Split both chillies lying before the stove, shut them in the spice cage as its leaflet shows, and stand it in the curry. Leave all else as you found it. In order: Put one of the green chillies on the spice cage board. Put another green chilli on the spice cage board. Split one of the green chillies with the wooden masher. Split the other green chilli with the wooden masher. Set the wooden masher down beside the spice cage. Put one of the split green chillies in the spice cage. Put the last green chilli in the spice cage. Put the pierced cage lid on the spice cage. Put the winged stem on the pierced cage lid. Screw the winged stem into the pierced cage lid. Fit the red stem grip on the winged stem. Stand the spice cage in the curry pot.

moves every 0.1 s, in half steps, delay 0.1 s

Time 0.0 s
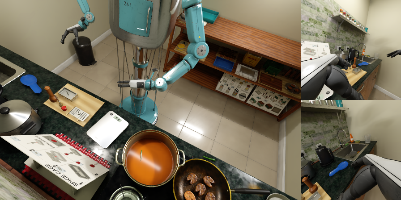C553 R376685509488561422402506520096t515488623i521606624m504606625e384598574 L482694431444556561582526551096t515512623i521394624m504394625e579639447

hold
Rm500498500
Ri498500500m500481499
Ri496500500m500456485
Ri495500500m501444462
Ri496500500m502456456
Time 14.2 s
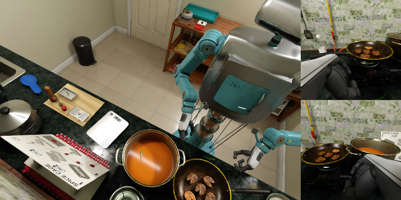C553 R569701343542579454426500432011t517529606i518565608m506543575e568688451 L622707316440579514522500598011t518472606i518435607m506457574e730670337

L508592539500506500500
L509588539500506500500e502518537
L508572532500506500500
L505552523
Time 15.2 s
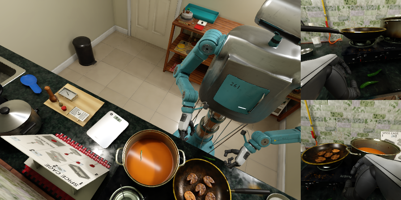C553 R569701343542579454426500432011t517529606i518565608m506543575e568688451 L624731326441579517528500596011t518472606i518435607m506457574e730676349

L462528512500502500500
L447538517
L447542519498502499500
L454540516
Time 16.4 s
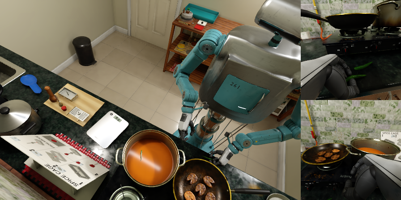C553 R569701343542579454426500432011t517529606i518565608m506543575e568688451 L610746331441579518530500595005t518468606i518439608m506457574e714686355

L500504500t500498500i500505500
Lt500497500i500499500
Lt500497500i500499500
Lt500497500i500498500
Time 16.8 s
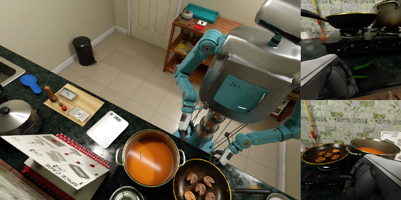C553 R569701343542579454426500432011t517529606i518565608m506543575e568688451 L610746331441579518530500595000t518465606i519444608m506457574e714686355

Lt500501500i500501500
R503502499500498500500 L502502501t500499498i500504498m500500499
R513516494501492503500 L501496503t500498498m500500497
R527534490502484505500 L502484501
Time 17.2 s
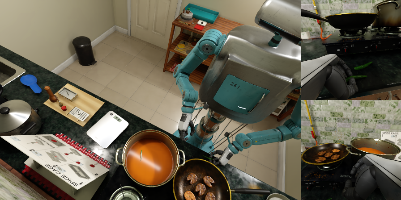C553 R569701343542579455427500432011t517529606i518565608m506543575e568688451 L610746331441579518530500595000t518464606i519443608m506457574e714686355

R541552485504474506500 L501462496t500496499i500504499m500500497
R553566481504466506500 L507444487500498500500t500498499i500502499m500500497
R559572478506464508500 L514426473500496500500m500500497e527478465
R559572478506464508500 L523414459500494500500m500500497e533470454
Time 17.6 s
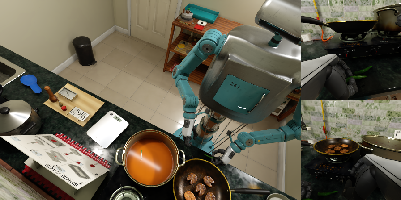C553 R577711340546581464440499420011t517529606i518565608m506543575e566688449 L611739330441579518529500596000t518465606i519444608m506457570e716684353

R559570478506464508500 L527408454500492500500t500497499i500503499e534464453
R556566479504466508500 L527406452500492500500t501496499i501504499m500499498
R546554484502472505500 L525406452500494500500t501495498i501504498m500499498
R532538488503480503500 L525410454500494500500i501505498m500500497
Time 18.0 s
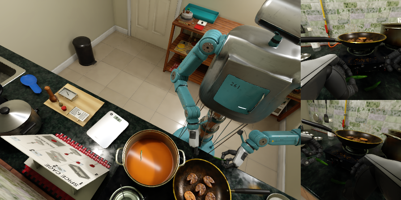C553 R589726337548586480462499407011t517529606i518565608m506543575e563688441 L616720321440579515524500597000t518465606i519444608m506457567e723677343

R515520493 L522424463500494500500i500504498m500500497
L516444472500496500500t500497498i500502499m500499498
R499500502500500500500 L508468484m500499500
Lm500500502
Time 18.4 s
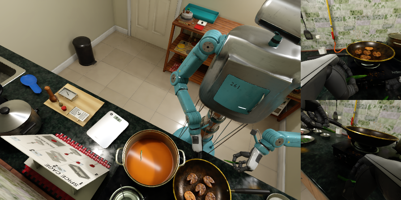C553 R594732335548587485470500404011t517529606i518565608m506543575e563688437 L620705313440579512520500598000t518464607i519444608m506456564e728670336

R500500500
hold
R501502498t500497500i500503500
R508516490500498500500t499494501i499505500
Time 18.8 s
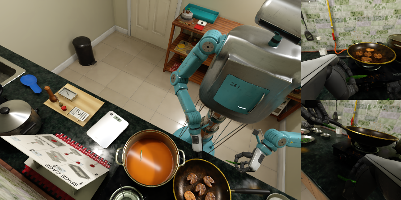C553 R594731335548587485471500404011t517529606i518565608m506543575e563688437 L621703312440579512520500598000t518464606i519444608m506456565e728670336

R516530480
R523542472500498500500
R525546473500498500500t500499500
R518542479500498500500
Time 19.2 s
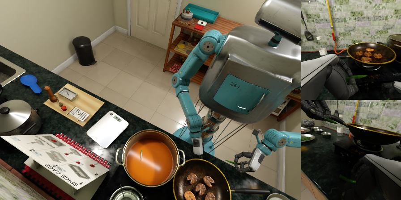C553 R597737332548587486472500404019t516523607i517570608m506543575e565689433 L621703312440579512520500598000t518464606i519444608m506456565e728670336

R511534487
R505528493
R501524498t500503500i500497500
R500516500t501505500i501495500
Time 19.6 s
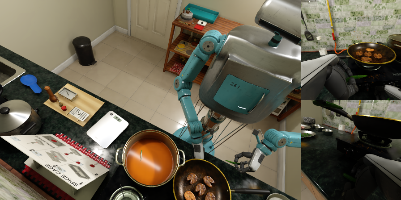C553 R599745328548587487473500404019t517523607i517570608m506543575e568690428 L621703312440579512520500598000t518464606i519444608m506456565e728670336

R500508500
R500504500i501495500
Rt500502500i500495500
R499506502i500495500
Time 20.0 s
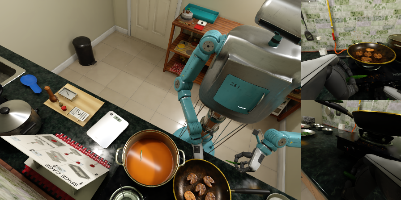C553 R599747328548587486473500404012t517528607i518565608m506543574e568690428 L621703312440579512520500598000t518464606i519444608m506456565e728670336

Rt500502500i500495500
Rt500503500i500500499
Rt500504500i500501500
R501504503t500504500
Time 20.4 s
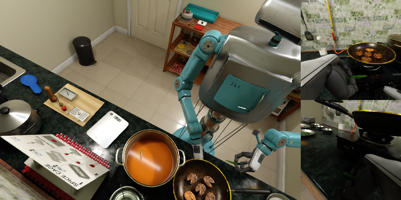C553 R599747328548587486473500404008t518530607i518561608m506543573e568690428 L621703312440579512520500598000t518464606i519444608m506456565e728670336

Rt500504499
L500500500
Rt500503500
Rt500502500
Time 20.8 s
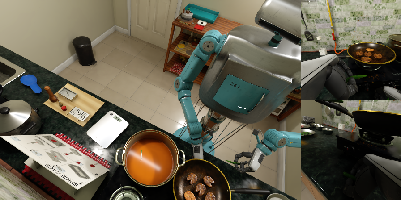C553 R599747328548587486473500404005t518534607i518563608m506543574e568690428 L621703312440579512520500598000t518464606i519444608m506456565e728670336

Rt500502500
R499502502
Rt500502500
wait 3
Rt500501500 Li501503498m500500501
R500500500
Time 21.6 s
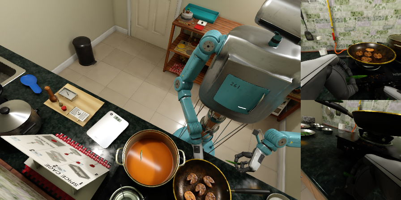C553 R599747328548587486473500404000t518538607i518563608m506543574e568690428 L621703312440579512520500598000t518464606i519444608m506456565e728670336

Rt500501500 Lt499498499
Rt500501500
hold
Rt500497499i500499499
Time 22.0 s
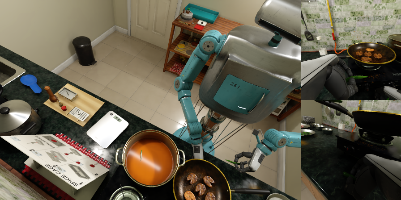C553 R599747328548587486473500404000t518539607i518563608m506543574e568690428 L621703312440579512520500598000t517465606i519444608m506456566e728670336

Rt500499498i500497498m500500499
R500496500t500502498i501495498m500500497
R500488500t500504497i501494497
R497474501i501495498m500500497
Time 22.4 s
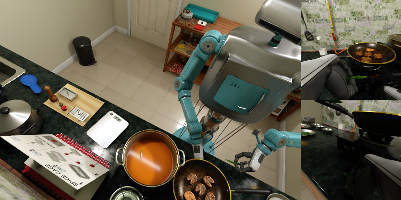C553 R599746328548587487473500404000t518538605i518560607m506543572e568690428 L621703312440579512520500598000t517465606i519444608m506456566e728670336

R492460506500504500500t501504498m500500497
R480444510500510500500m500500497
R464430517500518500500m500500497
R452424523500524500500m500500497
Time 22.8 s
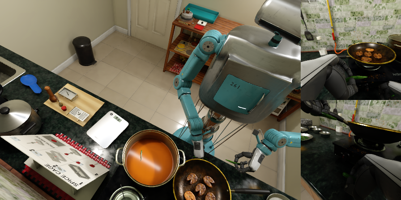C553 R596736330547587484468500405000t518538605i519559606m506543569e568690431 L621703312440579512520500598000t517465606i519444608m506456566e728670336

R445422525500528500500m500500497
R444422527500530500500
R441424528500532500500m500500497
R437428529500532500500
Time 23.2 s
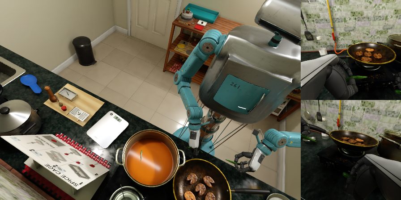C553 R585720335543586474449500414000t518538605i519559606m506543566e568690440 L621703312440579512520500598000t517465606i519444608m506456566e728670336

R434430530500534500500e500498519
R439438527502532501500m500501499
R450452521502526501500
R467468514500518500500
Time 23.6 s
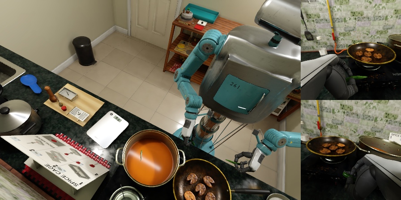C553 R571706340536586465430500428000t518538605i519559606m506544563e569689444 L621703312440579512520500598000t517465606i519444608m506456566e728670336

R485486507
hold
Lt501497499
hold
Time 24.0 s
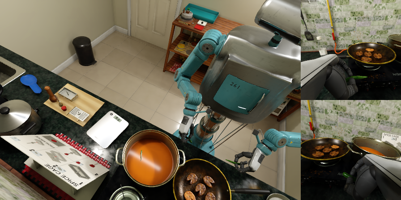C553 R568703342534586463427500432000t518538605i519559606m506544563e569689445 L621703312440579512520500598000t517465606i519444608m506456566e728670336

B500499500
B500496500
B500490500
B500484500
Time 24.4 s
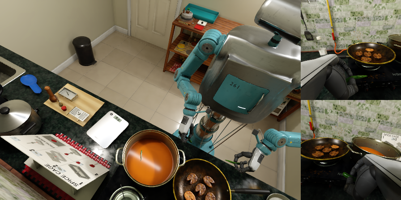C553 R567703342534586463427500432000t518538605i519559606m506544563e568689445 L620703312440579512520500598000t518465606i519444608m506456566e727670336

B500478500
R497500501 B500472500
B500466500
B500461500
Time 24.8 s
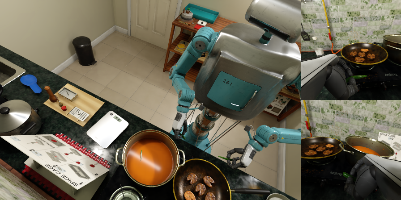C553 R558703347534586463427500432000t518538605i519559606m506544563e561689449 L611703317440579512520500598000t518465606i519444608m506456566e719670341

B500457500
Rt500505497i500496499m500501500 B499453500
B499448500
B500443500
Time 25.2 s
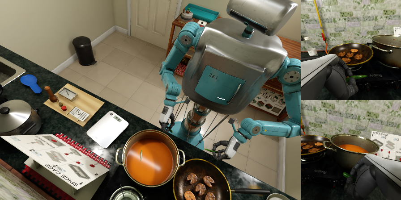C553 R541703357534586463427500432000t518538605i518559607m506545563e545689459 L594703327440579512520500598000t518465606i519444608m506456566e703670350

B500440499
B500437499
B500434500
B500431500
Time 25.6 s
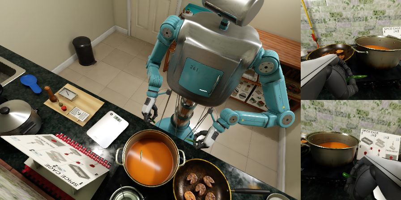C553 R521703368534586463427500432000t518538605i518560607m506545563e522689471 L573703339440579512520500598000t518465606i519444608m506456566e681670362

B499430500
B499428500
B500427500
B500426500
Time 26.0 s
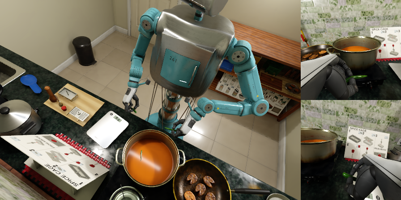C553 R491703386534586463427500432000t518538605i518560607m506545563e495689487 L544703356440579512520500598000t518465606i519444608m506456566e654670378

B500426500
B499427499
B499428499
B500429500
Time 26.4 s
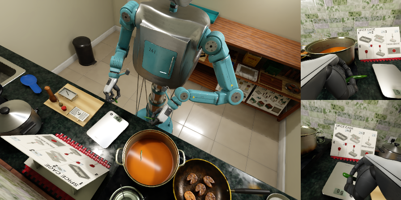C553 R463703402534586463426500432000t518538605i518560607m506545563e467689503 L515703372440579512520500598000t518465606i519444608m506456566e626670394

B500431500
B500433500
B500436500
B500439500
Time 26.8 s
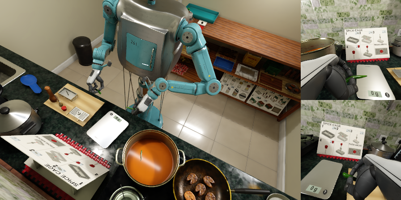C553 R440703415534586463426500432000t518538605i518560607m506545563e441689518 L492703385440579512520500598000t518465606i519444608m506456566e600670409

B499443500
B499447500
B500451500
B500455500
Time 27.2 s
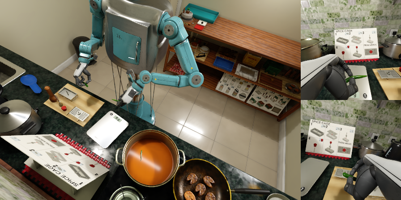C553 R415703429534586463426500432000t518538605i518560607m506545563e419689531 L468703399440579512520500598000t518465606i519444608m506456566e578670421

B500460499
B500466499
B500471500
Rt500505498i501495497 B500476500
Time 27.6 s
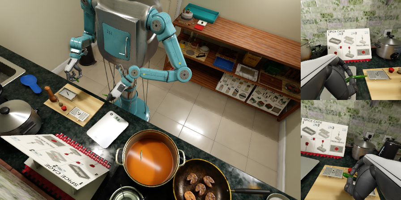C553 R401703437534586463426500432000t518538605i518560607m506545563e404689539 L453703407440579512521500598000t518465607i519444608m506456566e562670430

B500482500
B500488500
hold
hold
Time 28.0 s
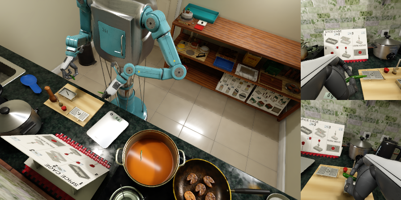C553 R395703441534586463426500432000t518538606i518559607m506545563e397689544 L447703411440579512521500598000t518465606i519444608m506456566e555670434

hold
hold
hold
hold
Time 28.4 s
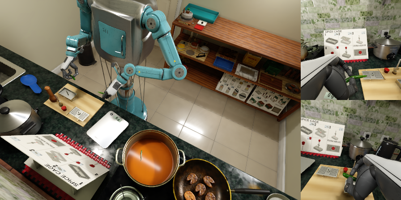C553 R395703441534586463426500432000t518538606i518559607m506545563e397689544 L448703411440579512521500598000t518465606i519444608m506456566e555670434

hold
L497502501
L482516504500504500500
L461534509500508500500
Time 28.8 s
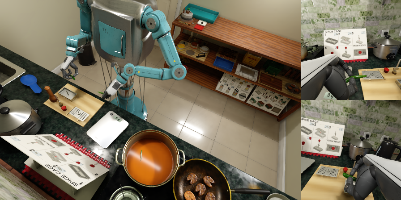C553 R395703441534586463426500432000t518538606i518559607m506545563e396689544 L447703411440579513521500598000t518465606i519444608m506456566e555670434

L440552513500510500500
L426562516500512500500
L421566519500514500500t501496498i500503499
L421566519500514500500m500500499e428528504
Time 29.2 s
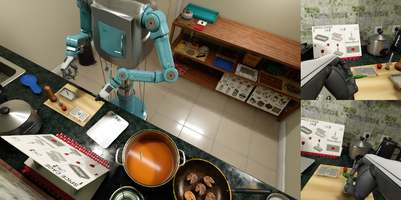C553 R395703441534586463426500432000t518538606i518559607m506545563e396689544 L434715414441579518529500596000t518465606i519444608m506456566e544677436

L421568519500514500500t501495497i500504498m500499498e427522504
L422568517500514500500t501494497i501505498e424520505
L424566518500514500500i501505497m500499498e423518509
L431564516500512500500i501506497e426512510
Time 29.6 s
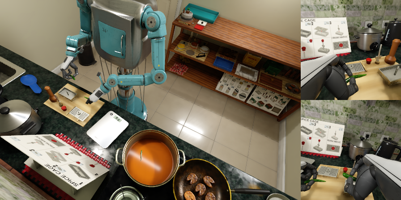C553 R395703441534586463426500432000t518538606i518559607m506545563e397689544 L419727417443579523537500593000t519464606i519444608m506455565e528682437

L454560511499508502500t500493497e445508512
L479556505m500500499
L495542502
L500526500t500495497i501505497
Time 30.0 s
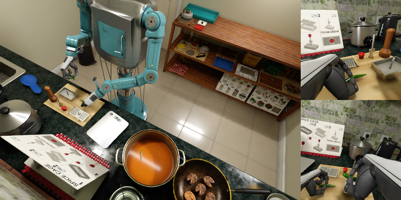C553 R395703441534586463426500432000t518538606i518559607m506545563e396689544 L409741420444579526543500590000t519464607i519444608m507455563e516684439

L501514498t500498499i500502499
Lt500501500i500499500m500500501
Lt500502500
L502500501t500503500i500497500
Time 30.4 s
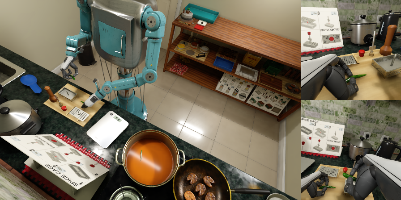C553 R395703441534586463426500432000t518538606i518559607m506545563e396689544 L409744420444579526543500590000t519465607i519444608m507455563e515685441

Lt500503500i500497500
Lt500506500i499493500m500500501
Lt499506501i499493500m500501505
Lt499504500m500500506
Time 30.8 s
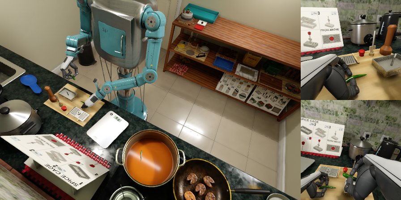C553 R395703441534586463426500432000t518538606i518559607m506545563e396689544 L409744420444579526543500590007t519469606i518439608m506455564e515685441

Lm500500506
R503504499 Lm500500505
R508522496500496500500 L500498500m500501504
R516544491500490500500 Lm500501503
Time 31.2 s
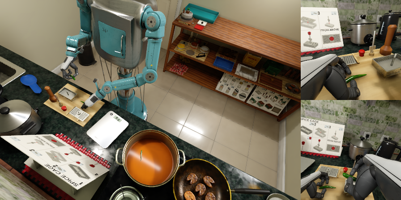C553 R395704440534586463427500432000t518538606i518559607m506545563e397689544 L409744420444579526543500590011t518472607i518435608m507455571e515685441

R524566487500486500500 L498498499
R531582483500484500500 L498494499m500500501
R534590482500482500500 L502476501
R534590480500480500500t501506497i501496499 L509458499
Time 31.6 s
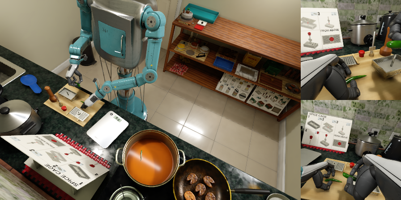C553 R400716438537587466433500426000t518538606i518559607m506545563e398689545 L409743420444579526543500590011t518472607i518435608m507456574e515685441

R532586482498482499500 L530452494500504500500
R527582484498486499500 L555452488500506500500
R518570491500490500500i501495498 L577454485502508501500e586466456
R510554497 L589456483503510503500e594454455
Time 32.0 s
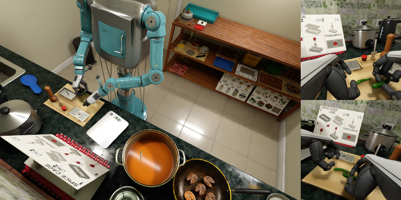C553 R407737434542586472444500417000t518539606i519560608m506545563e398690542 L417732418445579527545501589011t518472607i518435608m507456574e524682436

R503536499 L591458481503510503500e595446459
R500522500t501504498 L591456481501510503500
R500512500t500501499i500498499 L591456481501510503500
R500504500t500499500i500501500 L589458483501510503500
